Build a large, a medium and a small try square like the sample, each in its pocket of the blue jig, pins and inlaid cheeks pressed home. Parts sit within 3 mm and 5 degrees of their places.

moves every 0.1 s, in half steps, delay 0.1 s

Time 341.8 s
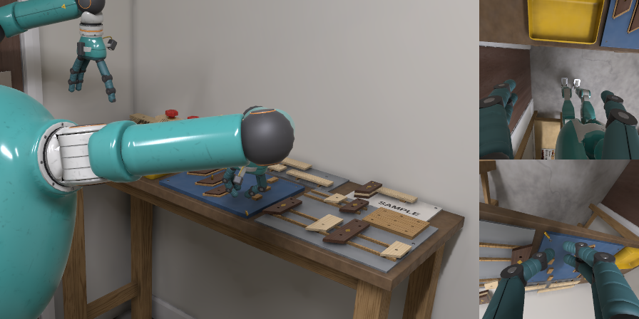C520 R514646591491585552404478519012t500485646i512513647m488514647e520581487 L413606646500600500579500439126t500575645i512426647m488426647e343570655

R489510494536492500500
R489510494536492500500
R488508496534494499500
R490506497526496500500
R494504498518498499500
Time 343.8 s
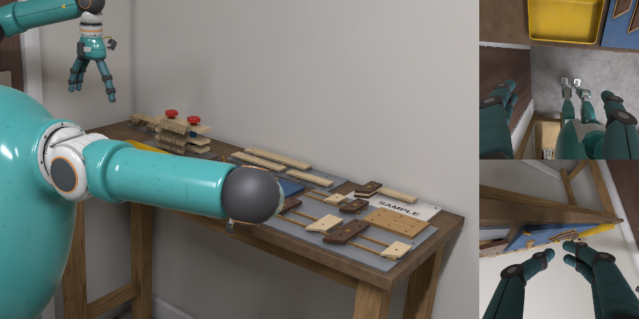C520 R508650590485537592403478493012t500485646i512514647m488514647e514600466 L413606646500600500579500439126t500575645i512426647m488426647e343570655

R492510494535500494500
R491508495536500495500
R490508497534500496500e417648489
R491508498525502497500e422620500
R494506501514502498500e447574507
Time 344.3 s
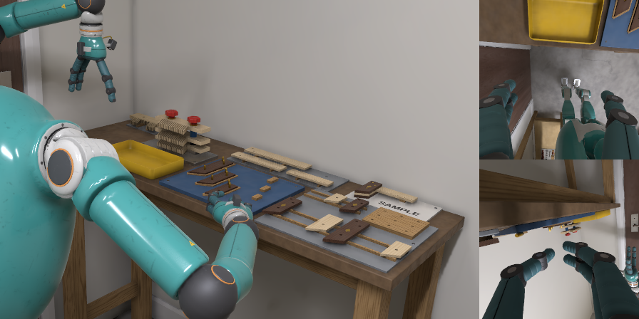C520 R505652588485507599402486487012t500485646i512514647m488514647e498641457 L413605645500600500579500439126t500575645i512426647m488426647e343570655

R497504500507500501500
hold
hold
hold
hold
hold
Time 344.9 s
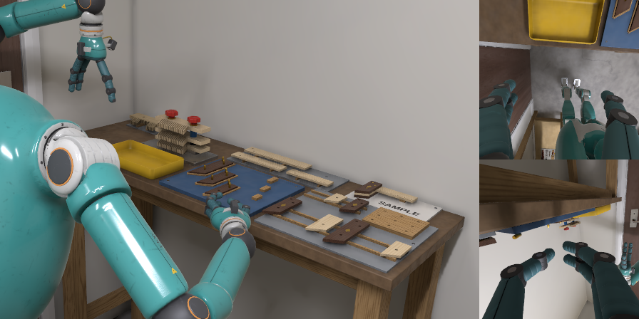C520 R505652588486500599402487486012t500485646i512514647m488514647e490651458 L413606646500600500579500439126t500575645i512426647m488426647e343570655

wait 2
R513504503
R525510504e491524515
R529512505e484534521
R532512504e486530522
R532512504e489526524
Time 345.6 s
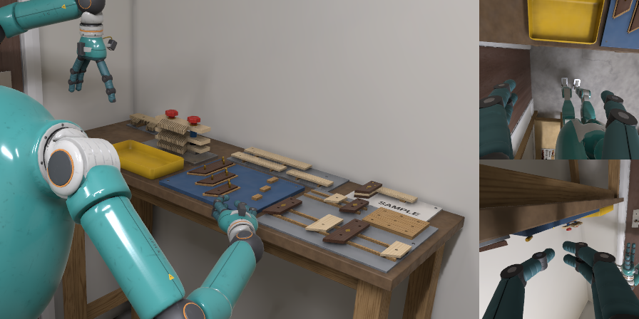C520 R510654589486500599402487486012t500485646i512514647m488514647e488655461 L413606646500600500579500439126t500575645i512426647m488426647e343570655

R530512503e489528524
R529512505e489526524
R526510505e490522525
R518506503e495514516
R507504501e498506506
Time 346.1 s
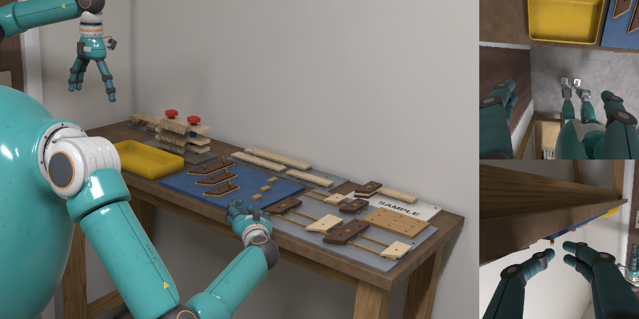C520 R518657590486500599402487486012t500485646i512514647m488514647e485662468 L413605646500600500579500439126t500575645i512426647m488426647e343570655

R503502500
hold
hold
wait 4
R502506497
R505510494
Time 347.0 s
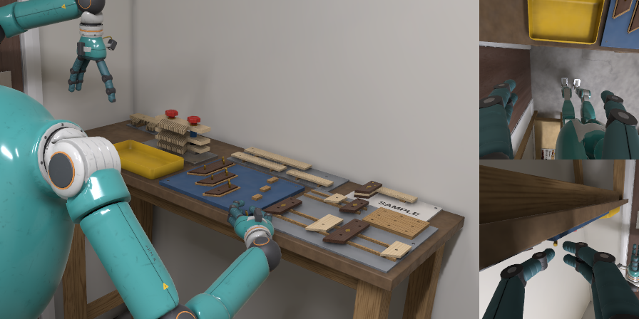C520 R518658590486500599402487486012t500485646i512514647m488514647e485663469 L413606646500600500579500439126t500575645i512426647m488426647e343570655

R504512495
R501510498
R500506500
hold
Re492508504
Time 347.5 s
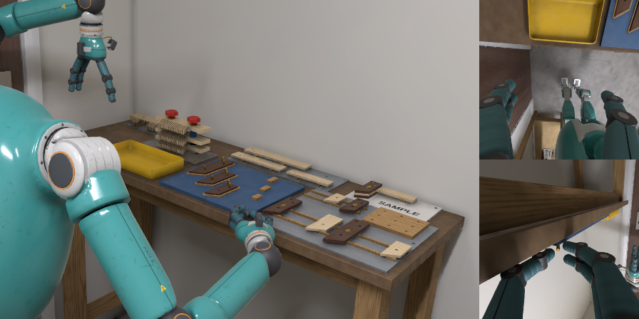C520 R519660589486500599402487486012t500485646i512514647m488514647e484664469 L413606646500600500579500439126t500575645i512426647m488426647e343570655

Rt500505500i500496500m500496500
Ri500495500m500495500
Rt500506500i500495500m500495500
Rt500506500i500495500m500495500
Rt500505500i500495500m500495500
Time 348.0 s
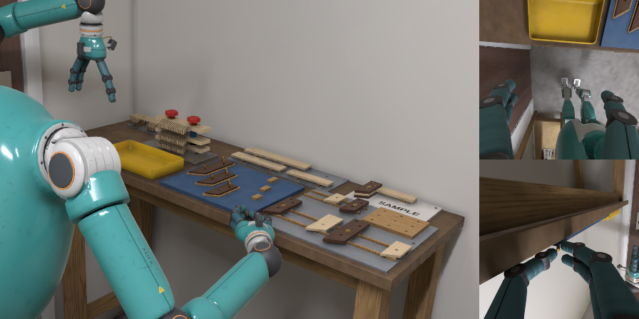C520 R519660589486500599402487486003t500489646i512510647m488510647e483665470 L413606646500600500579500439126t500575645i512426647m488426647e343570655

Rt500501500i500499500m500495500
Rt500503498i500497498m500499499
Rt500506497i500494497m500498498
Rm500498498
Rt500506498i500493498m500497499
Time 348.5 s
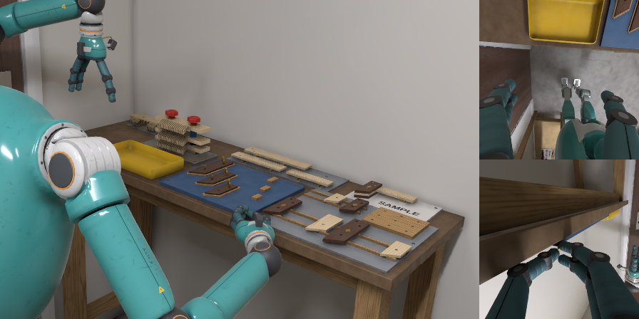C520 R519660589486500599402487486000t500493645i512508647m488505645e483665470 L413606646500600500579500439126t500575645i512426647m488426647e343570655

R500496500i500493497
R500490500t500505498
R500482500
R500474500
R500470500
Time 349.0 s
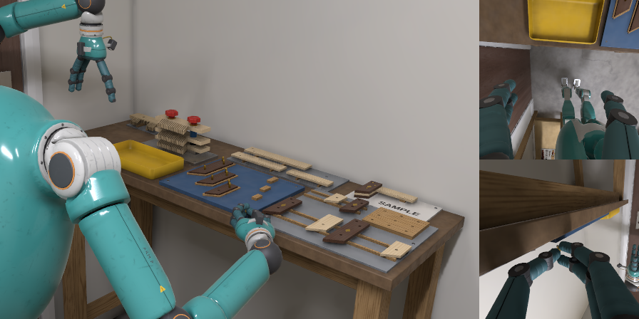C520 R519658589486500599402487486000t500494645i512508647m488504645e484665470 L413606646500600500579500439126t500575645i512426647m488426647e343570655

R500472500
R503480500e512486491
R502488501
R500494500
hold
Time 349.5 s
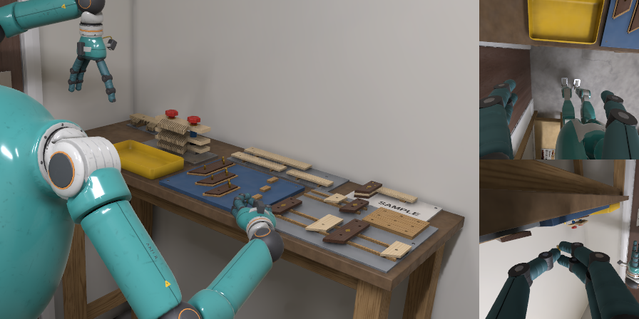C520 R519652589486500599402487486000t500494645i512508647m488504645e487661468 L413606646500600500579500439126t500575645i512426647m488426647e343570655

hold
hold
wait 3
R500482500
R500464503498502499500
R501458506490500503500
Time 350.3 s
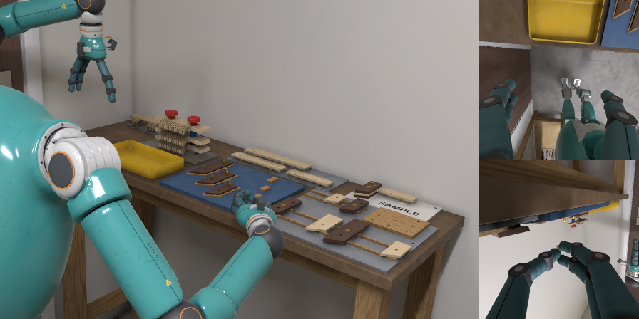C520 R519648589487501599402488487000t500494645i512508647m488504645e489659467 L413606646500600500579500439126t500575645i512426647m488426647e343570655

R503460510481498505500
R503472515474500508500e575400485
R502488517468502508500
R501496518467502510500
R501496518467502510500
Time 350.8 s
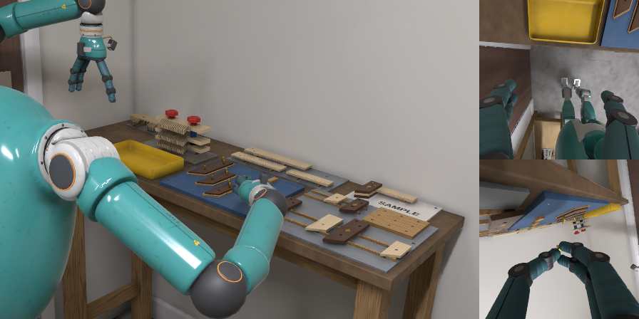C520 R519642593486524596403478491000t500494645i512508647m488504645e507633465 L413606645500600500579500439126t500575645i512426647m488426647e343570655

R502498517467502510500
R504500518465504509500
R504500518465506509500
R504498518465506509500
R504500518467508507500e522462547
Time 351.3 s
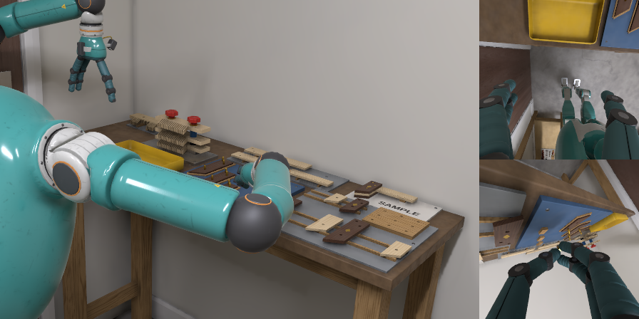C520 R520642598486549586405469502000t500494645i512508647m488504645e516612472 L413606646500600500579500439126t500575645i512426647m488426647e343570655

R504500518467508507500e521474552
R504498518467508507500e519494557
R503500520467510507500e518504562
R501496521466510504500
R501502521468510503500
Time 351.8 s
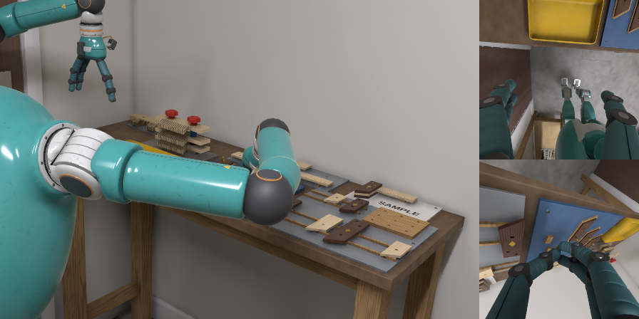C520 R521643603488573567408466520000t500494645i512508647m488504645e522607487 L413606646500600500579500439126t500575645i512426647m488426647e343570655

R501498521468510503500
R501500518468512503500
R503500520469512501500
R501500521467512500500
R501500521467514500500
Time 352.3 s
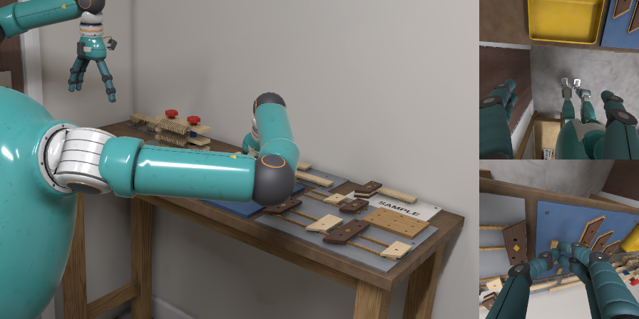C520 R521643608492590543412474539000t500494645i512508647m488504645e524607507 L413606646500600500579500439126t500575645i512426647m488426647e343570655

R501500521467514500500
R501502521468514498500i500492497
R501502521470512497500
R500502520471512495500
R501500518471512495500
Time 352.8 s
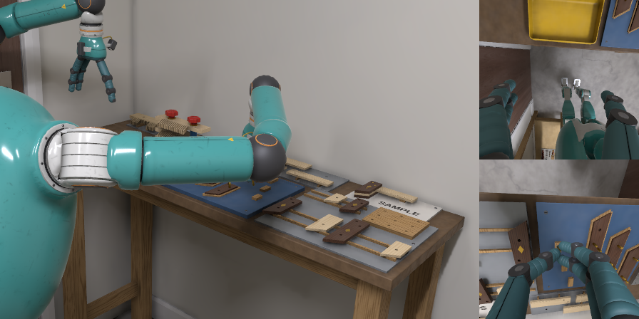C520 R522644613497599514418489556000t500494645i512508647m488504645e522605529 L413606646500600500579500439126t500575645i512426647m488426647e343570655

R502500514478510496500
R499500507488506496500
R500500503
hold
R500500500500500500500
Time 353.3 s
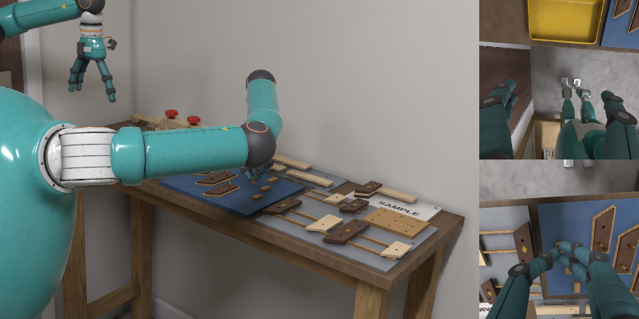C520 R522644615500600500422500562000t500494645i512508647m488504645e517602542 L413606645500600500579500439126t500575645i512426647m488426647e343570655

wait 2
R498502499
B501500500
R498500496 B503500500
R496500495 B504500500
R495502494 B505500500
